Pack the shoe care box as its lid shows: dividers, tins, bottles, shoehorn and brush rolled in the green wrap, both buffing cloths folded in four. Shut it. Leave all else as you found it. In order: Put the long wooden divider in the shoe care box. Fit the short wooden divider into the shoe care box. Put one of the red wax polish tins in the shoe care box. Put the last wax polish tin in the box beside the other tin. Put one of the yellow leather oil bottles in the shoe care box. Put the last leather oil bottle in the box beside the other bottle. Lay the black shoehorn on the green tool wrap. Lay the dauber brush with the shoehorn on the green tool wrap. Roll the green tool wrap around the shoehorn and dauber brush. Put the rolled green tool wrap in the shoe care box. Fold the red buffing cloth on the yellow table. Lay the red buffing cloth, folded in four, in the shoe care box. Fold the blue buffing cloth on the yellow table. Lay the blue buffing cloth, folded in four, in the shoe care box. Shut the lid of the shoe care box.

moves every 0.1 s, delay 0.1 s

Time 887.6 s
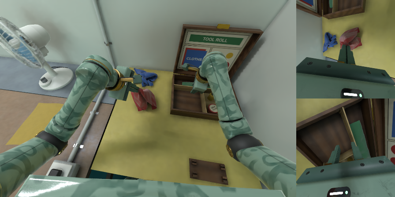C555 R558619350504595531530469591035e577600272 L486598330540581543474555421002e420600274 E503554

L486514486496500504500e490504489
L487515487496500504500
L488516485496500504500
L489516485496500505500
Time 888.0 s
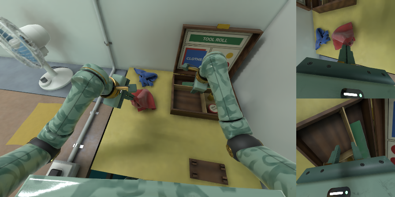C555 R558619350504595531530470591035e577600272 L481605324536585538471549418002e415602269 E503554

L489516484496499505500
L490516484496499505500
L490516484497500506500
L490516485496500506500
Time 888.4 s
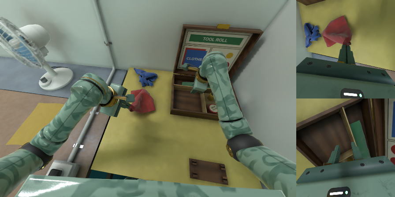C555 R558619350504595531530469591035e577600272 L476612318529590534468542415002e411602264 E503554

L491516484496499505500e495503490
L492516483495499505500e496503490
L493515482494498506500e496502493
L493515481494496506500
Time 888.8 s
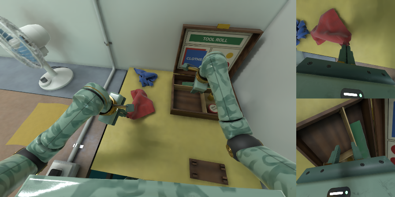C555 R558619350504595531530469590035e577600272 L473619311522593528466534412002e408603260 E503554

L494515480493495506500
L495514481493496506500
L496511485495497505500
L497508489496498503500
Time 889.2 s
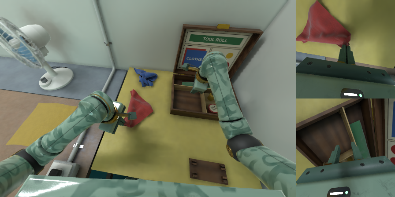C555 R558619350504595531530469591035e577600272 L470625303512597521470523408002e407603258 E503554

L499504494498499502500
L499501498499499501500
hold
hold
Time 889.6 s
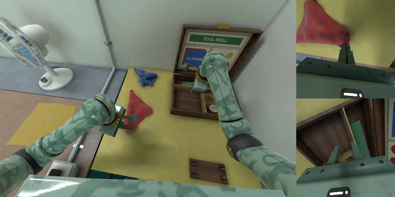C555 R558619350504595531530469591035e577600272 L470627301510598518471520407002e407603258 E503554

hold
R492500498499496499500
R483500496498492497500
R473499495498488496500
R468499494498486496500
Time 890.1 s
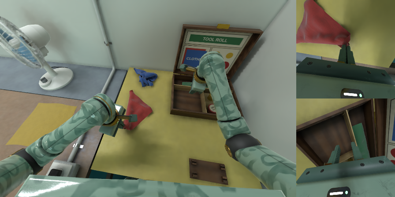C555 R555619349504595530524470592035e575600272 L470627301510598518471520406002e406603259 E503554

R466500494498485496500
R466500494497484496500
R466499494497484496500
R466499493497484496500
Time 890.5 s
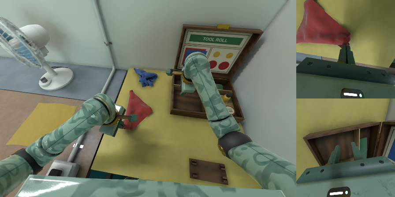C555 R541619346504596527501472596035e569599274 L470627301510598518471520406002e406603259 E503554

R466500493497484496500
R466500493497484496500
R468501491497485497500
R470503489495485498500
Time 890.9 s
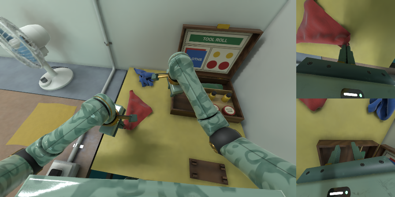C555 R526619343504597524477477595035e562598277 L470627301510598518471520406002e407603259 E503554

R472504487493485499500
R473505485493485500500
R474505484493486500500
R474505484492486499500e493494507
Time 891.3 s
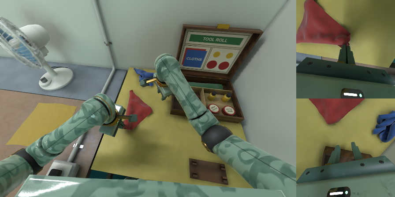C555 R514621338501599516456486589035e555597277 L470627301510598518471520406002e407603259 E503554

R473505484492485499500e500488514
R475506485492486500500e503487514
R479510486493488500500e499490510
R483515488494490500500e495497502
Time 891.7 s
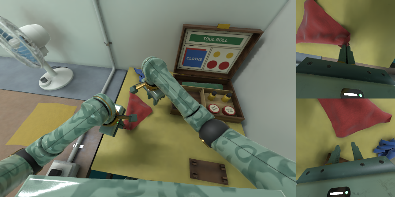C555 R503624331501600505438496578035e553593282 L470627301510598518471520406002e406603259 E503554

R490519493
R497518498499498501500
R500511500
hold
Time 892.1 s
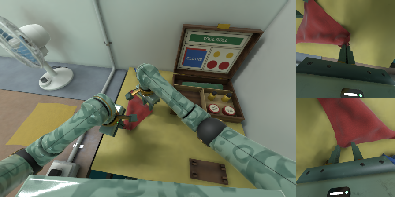C555 R499631328501600500431501572035e551593281 L470626301510598518471520406002e407603259 E503554

hold
hold
R500505500
R500510500
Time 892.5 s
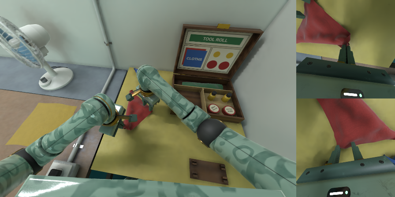C555 R498632328500600500431500572035e551593281 L470626301510598518471520406002e406603259 E503554

R500512500
R500511500
R500507500501500500497
hold
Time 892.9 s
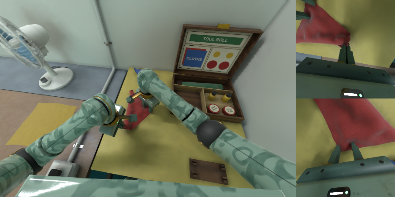C555 R498637328500600500431500572035e551594280 L470626301510598518471520406002e406603259 E503554

hold
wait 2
R500500499
R500501499500500500503
R500502500
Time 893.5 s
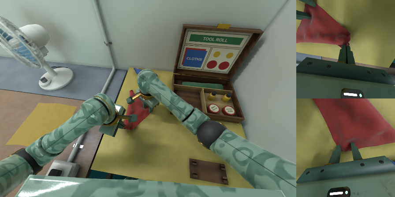C555 R498637328500600500431500572034e551594280 L470626301510598518471520406002e406603259 E503554

R500503500500500500497
R500503500
hold
R500503500500500500494
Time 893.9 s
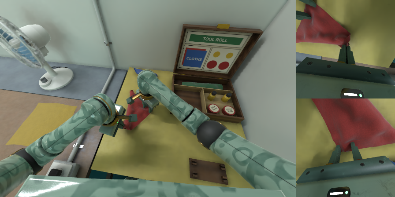C555 R498638328500600500431500572033e551594280 L470626301510598518471520407002e406603259 E503554

hold
R499502500500500500494
hold
R499502501500500501494
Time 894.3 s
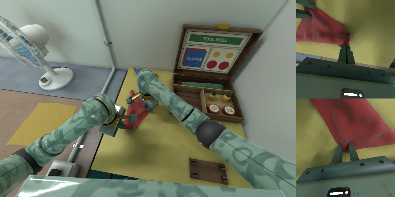C555 R498638329501600500431500572021e551594280 L470626301510598518471520406002e406603259 E503554

hold
R499503501500500500495
hold
R499502500500500500496
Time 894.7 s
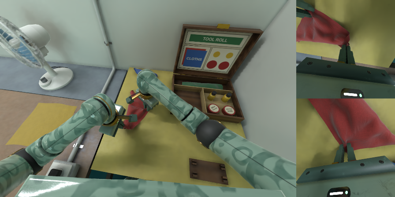C555 R498638329500600500430500572011e550593281 L470626301510598518471520406002e406603259 E503554

R499502500
R499502501
hold
hold
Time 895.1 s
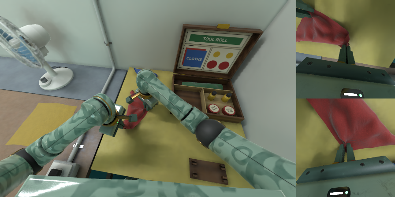C555 R497638329501600500430500572009e550593281 L470626301510598518471520406002e406603259 E503554

hold
hold
R499503500
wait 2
R502497501501502501500 L500496504501500500500
R504490502503505502500 L500491508
R505482503505507502500 L500485512502500499500
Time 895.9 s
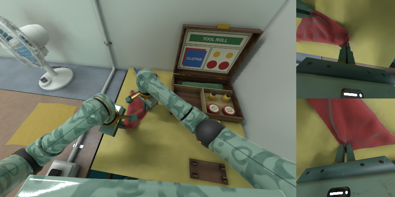C555 R497637330500600501431500572008e550593281 L470626301510598519471521407002e407602259 E503554

R507478504505508502500 L500483514503499499500
R507476504505508503500 L500482515504499499500e495486519
R507475505506508503500 L500482515504499499500
R507475505506508503500 L499482515504499499500
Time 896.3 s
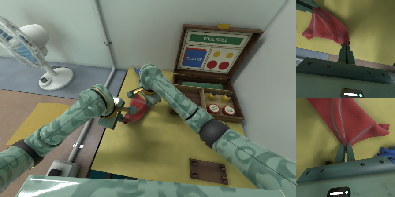C555 R500629331497600508440491579008e554594281 L470619307511597523472525407002e405598266 E503554

R507476505506508502500 L499482515503499499500
R507476504505508502500 L500481515503499499500
R508476504505508502500 L500481515503499499500
R508475505506509503500e510494506 L500482515504499499500
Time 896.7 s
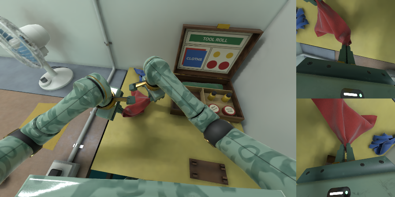C555 R503618333494598518450482585008e557593281 L469611314512595528474530408002e404593273 E503554

R507475505506509503500e515489511 L500482515504500499500
R506476505505508502500e518485514 L500482516504500499500e496484515
R506477505505508502500e517484513 L500482517504499499500
R506478506506508503500e513488509 L501482518504498498500
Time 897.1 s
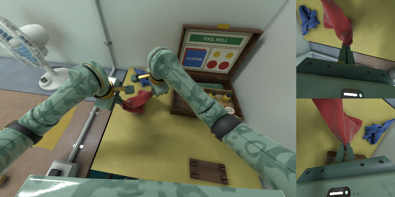C555 R506608336493596527462473588008e563589286 L469604320513593533474535410002e404588278 E503554

R506479506507508504500 L502482517505498497500
R505481507507508504500 L503482518506498497500
R504481508507508503500 L503482520506498497500
R504481508507507503500 L502482521506498497500
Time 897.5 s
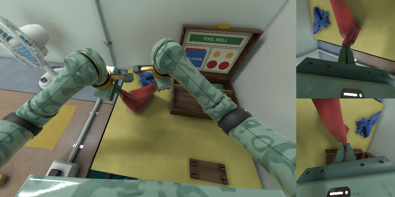C555 R508599338492593537475462589008e567585288 L470596328515591540478542412002e405585282 E503554

R504481508507507503500 L502482520506498497500
R504482508507508503500 L503482520507498497500e510501505
R504481508508508504500 L503482520507498497500e511501505
R504481508508508504500 L503483520506498497500e511500505
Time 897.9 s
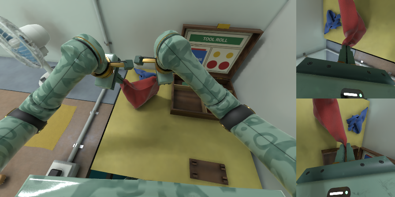C555 R510591342493588547487453587008e568583290 L471589337517586548482550415002e408584285 E503554

R505481507507508503500 L503482520506498497500e510499506
R504481507507508503500 L502482520507498497500
R504481508507508504500 L502482520507497497500
R504481508508508504500 L503482520506498497500
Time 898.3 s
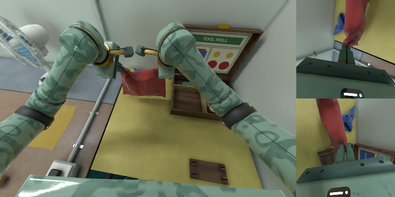C555 R512583346494582557499443582008e568582291 L471581346519581556487558420002e412583288 E503554

R505482507508508503500 L503482519506498497500
R504485505506506502500 L502485515505498498500
R502489504504504502500 L501490510504499498500
L500495505
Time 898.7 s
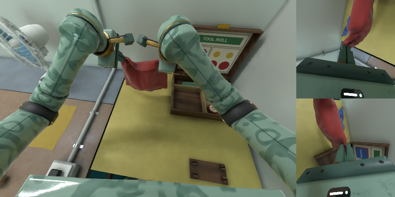C555 R514576349497576565511435575008e568580292 L472574354520576562492564424002e415581291 E503554

L500498501
hold
hold
hold
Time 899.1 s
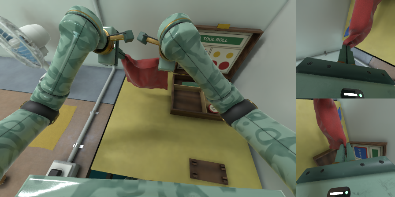C555 R514575349497574567513434574008e568579292 L473573355521574564493566425002e416581291 E503554

hold
hold
hold
hold
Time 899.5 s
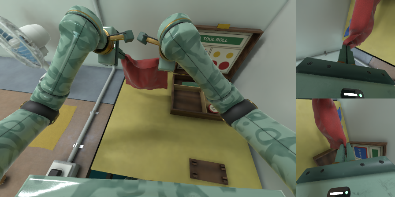C555 R514575349497574567513434574008e568579292 L473573355521574564493566425002e416581291 E503554

hold
hold
hold
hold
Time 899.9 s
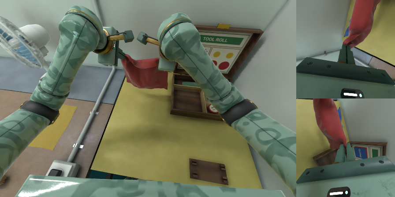C555 R514575349497574567513434574008e568579292 L473573355521574564493566425002e416581291 E503554

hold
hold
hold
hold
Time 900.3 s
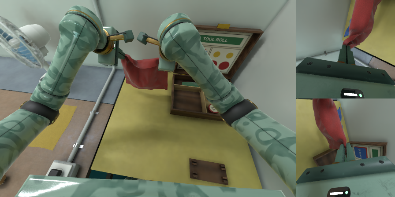C555 R514575349497574567513434574008e568579292 L473573355521574564493566425002e416581291 E503554

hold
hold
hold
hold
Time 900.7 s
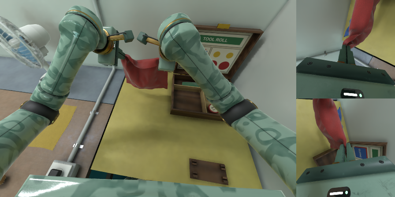C555 R514575349497574567513434574008e568579292 L473573355521574564493566425002e416581291 E503554

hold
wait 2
R501499499
R502499500 L499500500
L499500501
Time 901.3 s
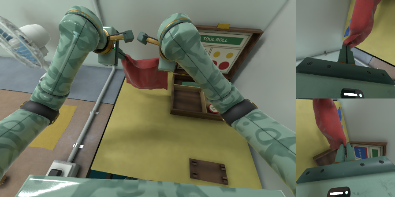C555 R514575349497574567513434574008e568579292 L473573355521574564493566425002e416581291 E503554

R502500501 L498499502
hold
R502499500 L499499501
R502499500 L499500501
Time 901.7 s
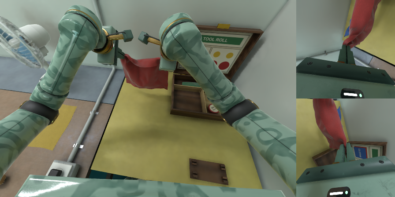C555 R515575350497574567513434574008e569579292 L472573356521574564493566425002e415581291 E503554

R503499501 L498499501
L498499500
R502500500 L499499500
R502500500 L499500501
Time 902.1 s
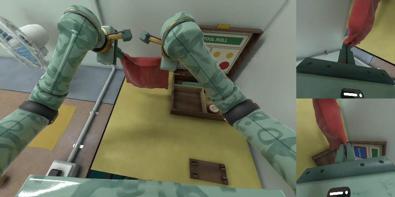C555 R515575350497574567513434574008e569579292 L471573356521574564493566425002e415581291 E503554

R502499500 L498500501
R502499501 L498500501
R502499500
R502499500 L499499501
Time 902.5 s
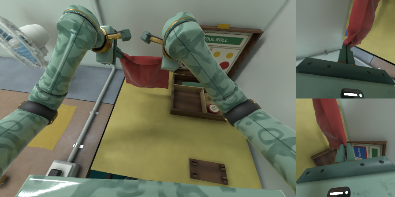C555 R516575351497574567513434574008e570579292 L470573357521574564493566425002e415581291 E503554

R502500500 L498499501
R502500501 L498499501
R502500500 L498500501
R502499500
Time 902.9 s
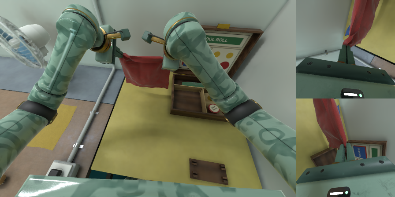C555 R517575351497574567513434574008e571579292 L470573358521574564492566425002e414581291 E503554

R502499500 L499499501
R502499501 L499499501e503502500
L499499500
R500499499
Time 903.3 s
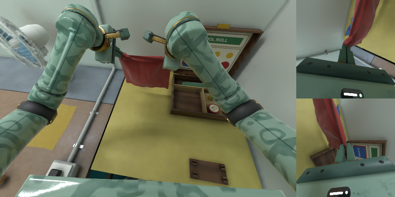C555 R518575351497574567513434574008e571579292 L469573358521574563493566425002e415581291 E503554

R500499499
hold
hold
hold
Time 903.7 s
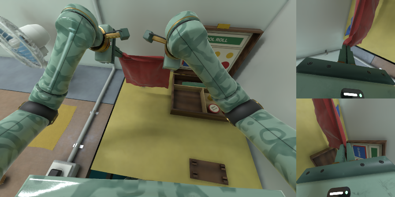C555 R518575351497574567513434574008e571579292 L469573358521574564493566425002e415581291 E503554

R500500499
hold
R500503500 L500502499500499501500
R499509500498501500500 L499507499499499501500
R499515501497501499500 L499512500497500502500
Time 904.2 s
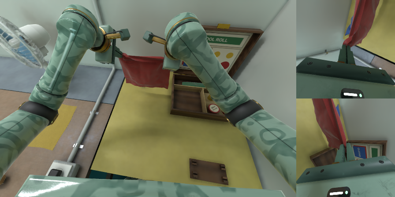C555 R518576352497575567513434574008e571579292 L469574358520575563492566425002e415581291 E503554

R498519501496500499500 L498516500497500502500
R498522502496500499500 L499517500497499502500
R498523501496500499500 L499518500496499502500
R498522500496500499500 L499518498496499502500
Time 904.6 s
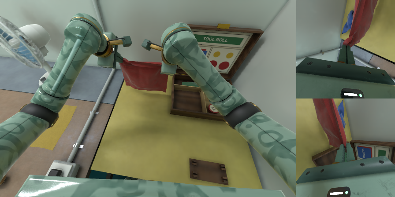C555 R517585352499578562512439578008e571581291 L469581358517578560491562422002e415583290 E503554

R498521497496500499500 L498518494496499502500
R497519492496500500500 L498517490496500502500
R497516488496500500500 L498516486496500502500
R498515485495500500500 L498516484496500501500
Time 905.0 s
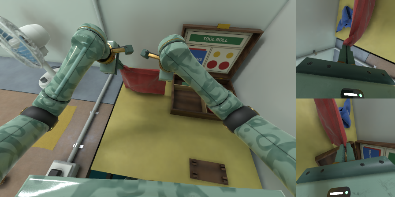C555 R516593350499582557512443582008e571584289 L468589356515582555490557418002e414585288 E503554

R498515484495500500500 L497517483496500501500
R497515485496500500500 L497517483495500501500
R497516485496500500500 L498517483495500501500
R498515484496500500500 L498516483496500502500
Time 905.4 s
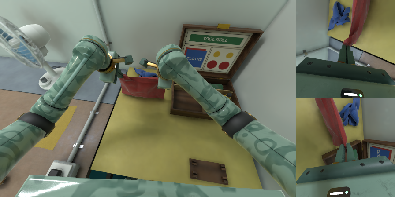C555 R515600344500586552512449585008e571588286 L467596349514586550489551415002e412588284 E503554

R498515484495500500500 L497516483496500502500e497508489
R498515484496500500500 L497516483496500501500e497509489
R497516484496500500500 L498517483496500501500
R498516484496500500500 L498517483496500501500
